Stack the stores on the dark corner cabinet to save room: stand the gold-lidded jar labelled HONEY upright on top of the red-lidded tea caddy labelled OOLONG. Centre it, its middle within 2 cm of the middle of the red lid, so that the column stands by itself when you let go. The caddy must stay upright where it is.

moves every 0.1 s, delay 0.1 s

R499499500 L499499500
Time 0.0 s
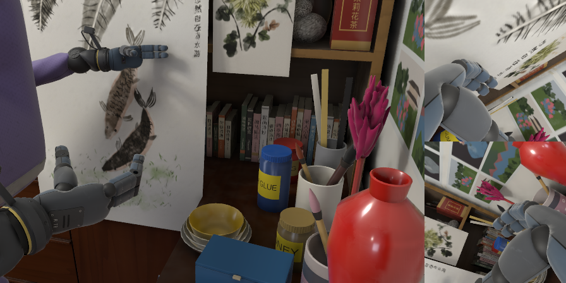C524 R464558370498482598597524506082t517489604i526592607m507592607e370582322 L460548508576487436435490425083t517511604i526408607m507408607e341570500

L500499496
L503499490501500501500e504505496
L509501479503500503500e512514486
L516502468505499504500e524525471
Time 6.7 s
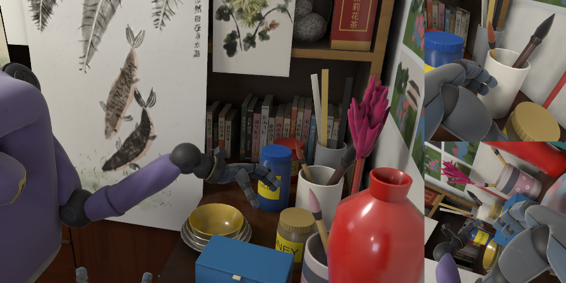C524 R463610369498482598597524506082t517489604i526592607m507592607e370635316 L533617447568557455445500416083t517512604i526408606m507408606e422628446

Lt499516489i500482487m500483488
Lt500514490i500484488m500488491
Lt500509492i500490492m500491492
Lm500495496
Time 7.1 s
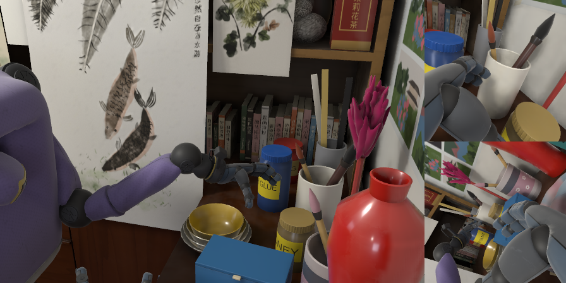C524 R463610369498482598597524506082t517489604i526592607m507592607e370635316 L533617447568557455445500416083t516528593i526390595m507390595e422628446

Lm500498498
hold
L500500499t500496503i500505504m500505504
L501503496
L504508492t500491507i500505504m500505504e503501508
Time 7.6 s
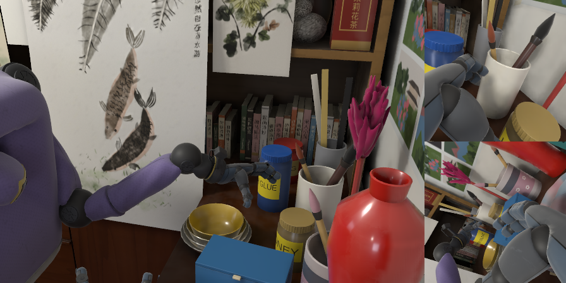C524 R463610369498482598597524506082t517489604i526592607m507592607e370635316 L533618447568557455445500416083t517530591i526388593m507388593e422628446

L509514489t500493506i500505504m500505504e506502516
L514519489t500494506i500505504m500505504e510499519
L519520489t500495504i500505504m500505504e515495519
L520521491t500495503i500505504m500505504e517493517
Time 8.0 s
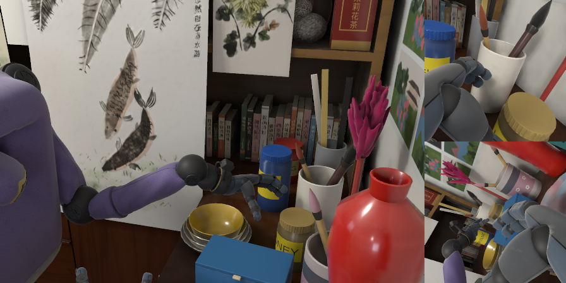C524 R463610369498482598597524506082t517489604i526592607m507592607e370635316 L537624442568557455445500416083t517522598i526395598m507395598e425628451

L518519493i500505503m500505503e517492514
L516515495t500488505i500506503m500506503e516491511
L512512497t500490504i500506503m500506503e513491509
L507509497i500505503m500505503e510493508
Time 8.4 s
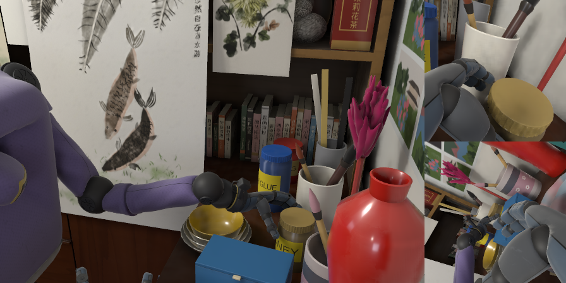C524 R464610369498482598597524506082t517489604i526592607m507592607e370635316 L546633439568557455445500416083t517515602i526401603m507401603e432625457

L504505498t500501500i500504503m500504503e507495506
L502502499i500505502m500505502e505497505
Li500505501m500505501e504497505
Li500505500m500505500
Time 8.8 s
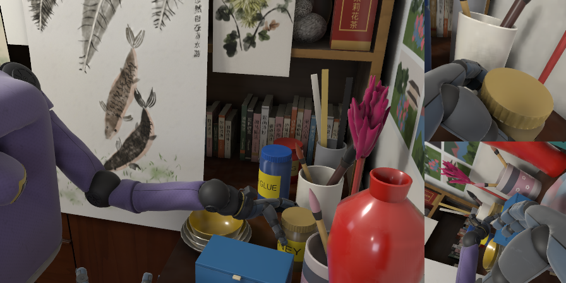C524 R463610369498482598597524506082t517489604i526592607m507592607e370635316 L549636438568557455445500416083t516511604i526407606m507407606e434623460

Li500505500m500505500
Li500505500m500505500
Li500506500m500506500
Li500505500m500505500
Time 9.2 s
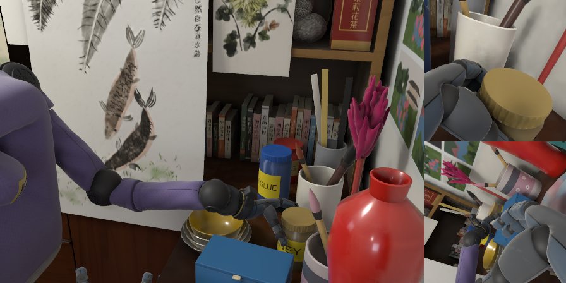C524 R463610369498482598597524506082t517489604i526592607m507592607e370635316 L549636438568557455445500416083t516512604i526413606m507413606e435623461

Li500505500m500505500
Li500500501m500506500
Li500499500
Lt501494502i500503500m500502500
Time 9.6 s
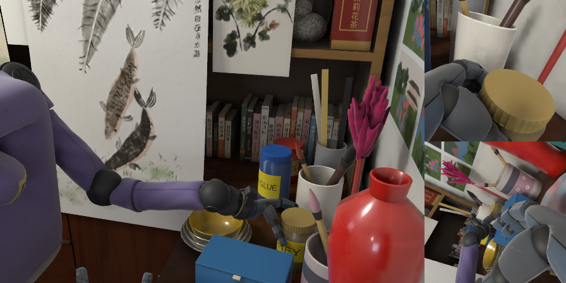C524 R464610369498482598597524506082t517489604i526592607m507592607e370635316 L549636438568557455445500416079t516513603i526418606m507418606e435623461

Lt501483504i500510500m500505500
Lt501472505i500518499m500509500
L499498501t501470504i500521498m500511500
Lt501468503i500524497m500515499
Lt501469503
hold
L498495501
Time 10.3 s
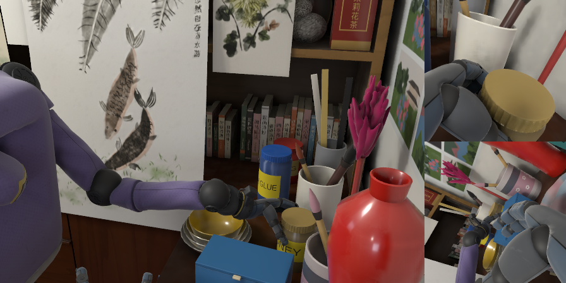C524 R464610369498482598597524506082t517489604i526592607m507592607e370635316 L549636438568557455445500416074t516509605i526419606m507419606e435623461

L497491502e503498507
L495482505500499500500e505497516
L492473509500498500500e506496521
L488464514500496500500e503498519
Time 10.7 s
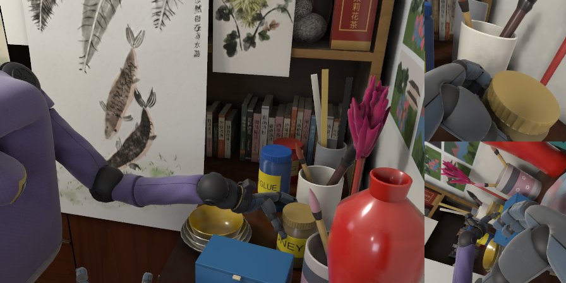C524 R464610369498482598597524506082t517489604i526592607m507592607e370635316 L548631439569557456446500416067t515505606i526423607m507423607e435622465

L484459519500495499500t504471502i500521496m500512499e501499514
L481457524500494500500
L481457528501493500500e500500505
L482459531501493500500
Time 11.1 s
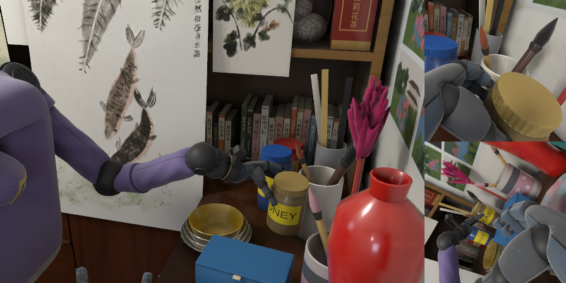C524 R463610369498482598597524506082t517489604i526592607m507592607e370635316 L541613449572557462453500412066t514505606i526423606m507423606e436622472

L484461533500493500500
L487461537500492500500
L490464539500491500500t505472502i500521497
L495467542500491499500e511487515
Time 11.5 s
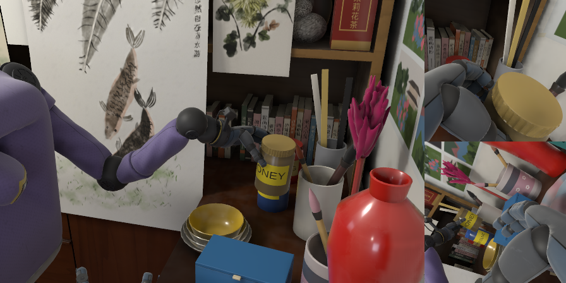C524 R464610369498482598597524506082t517489604i526592607m507592607e370635316 L535597464576558471464500407066t514505606i526423606m507423606e437621476

L500471543500492499500e511485517
L505475546501492499500e511484516
L509480547501491500500e511483515
L513486548500491499500
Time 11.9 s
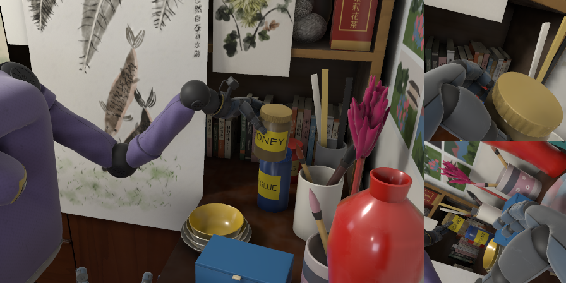C524 R464610369498482598597524506082t517489604i526592607m507592607e370635316 L536586484580557481476501403067t515506606i526423607m507423607e441615483

L516491548500491499500t505472502
L517497544500492499500
L516500539501493499500
L512501528501495499500
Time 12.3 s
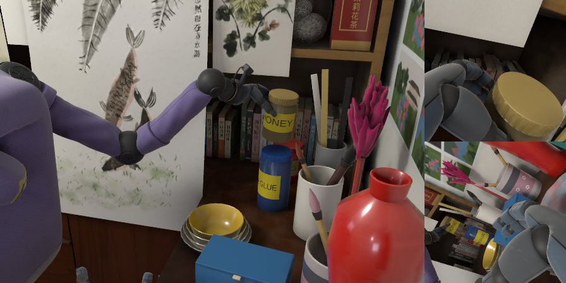C524 R464610370498482598597524506082t517489604i526592607m507592607e370635316 L544583505582557491489501401067t516506606i526423607m507423607e445608488

L507501517500497499500
L502500507
L499498502500499500500
L498498500
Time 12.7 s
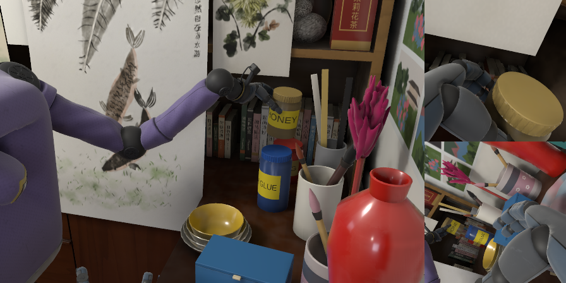C524 R464610370498482598597524506082t517489604i526592607m507592607e370635316 L547584512583556495492502400067t516506606i526423607m507423607e447605490

hold
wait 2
L499498498
hold
hold
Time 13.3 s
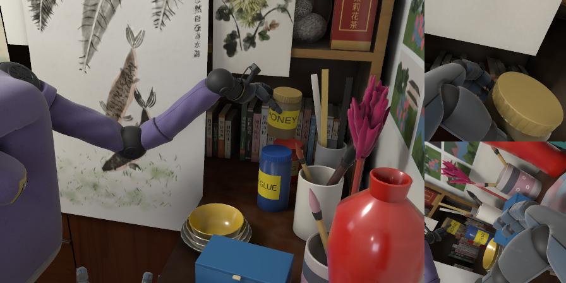C524 R464610370498482598597524506082t517489604i526592607m507592607e370635316 L547584512582556495493502400067t516506606i526423607m507423607e447605490

L498497499t505473502
hold
hold
L500499504499499498500
L503500509499497497500e501497503
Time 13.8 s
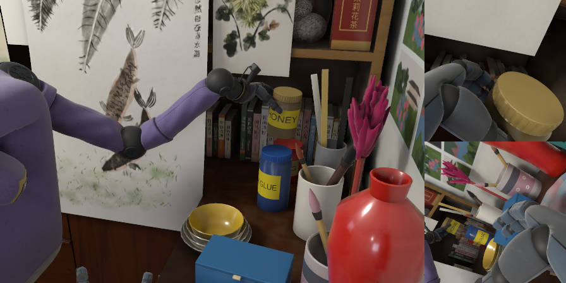C524 R464610370498482598597524506082t517489604i526592607m507592607e370635316 L547584512582556495493502400067t517506606i526424607m507424607e447605490

L506504517498493496500e503495502
L509508524497490494500e504494500
L510515528497488494500
L510520529498487496500
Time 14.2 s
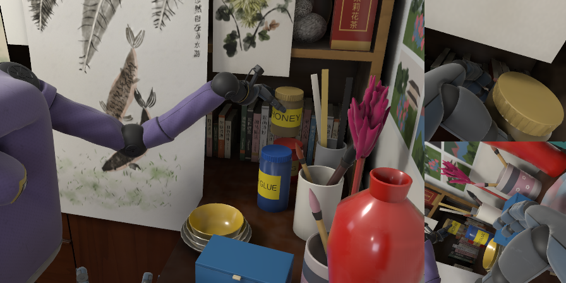C524 R464610370498482598597524506082t517489604i526592607m507592607e370635316 L550587519586551502503499400067t517506606i526424607m507424607e448603490

L509523526499489498500
L507522523500491499500
L505517520500492499500
L503513516499494499500
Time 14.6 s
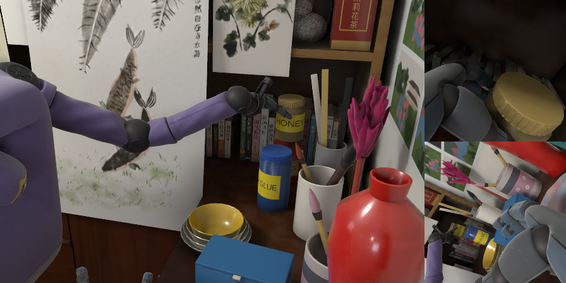C524 R464610370498482598597524506082t517489604i526592607m507592607e370635316 L555597532586548515519496402067t517506606i526424607m507424607e451599490

L502510511499496500500
L500508507t503473502
L499506503500499500500
L499504501
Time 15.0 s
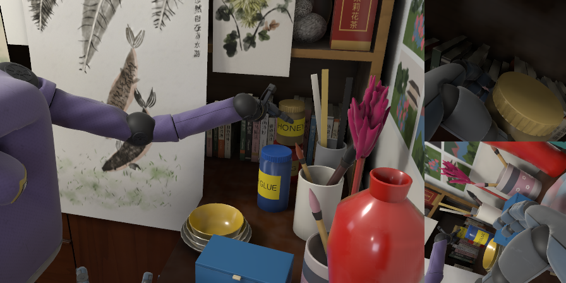C524 R464610370498482598597524506082t517489604i526592607m507592607e370635316 L557603537585548520526495403067t517506606i526424607m507424607e453595490

L499502499
L498501499
hold
hold
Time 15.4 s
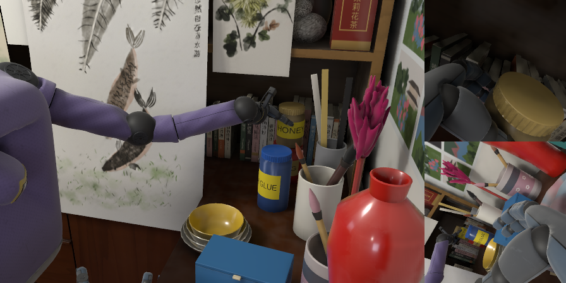C524 R463610370498482598597524506082t517489604i526592607m507592607e370635316 L557605538585548521526495404067t517506606i526424607m507424607e453595490

Lt501487502i500510499m500505500
L498499499t499500500i500499500m500499500
L498498499t500502500i500498500m500498500
Lt500503499i500496500m500496500
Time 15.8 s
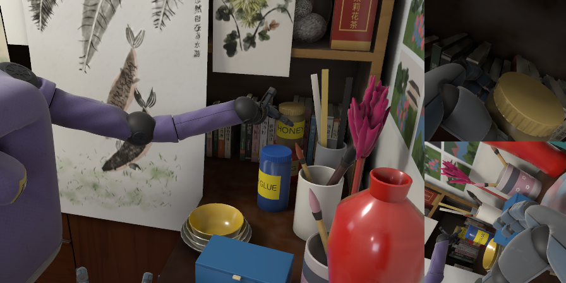C524 R464610369498482598597524506082t517489604i526592607m507592607e370635316 L557605538585548521526495404070t517508605i526423607m507423607e453595490

L498497500t500507497i500485500m500486500
L498496499t500516491i500475494m500480496
L496496499t501514492i500480494m500482495
L493498497t500505497i500489495m500489495
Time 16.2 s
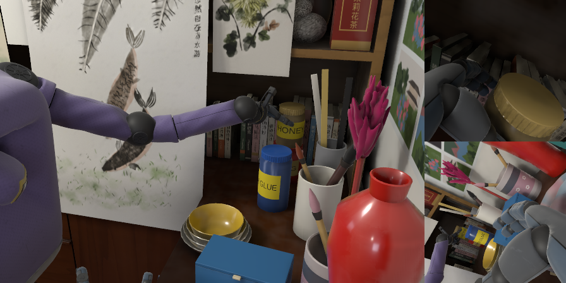C524 R464610370498482598597524506082t517489604i526592607m507592607e370635316 L557604538585548521526495404083t517519600i526406605m507406605e453595490

L488499494
L482498490500499501500t501498501
L476494484t500499501
L470491478
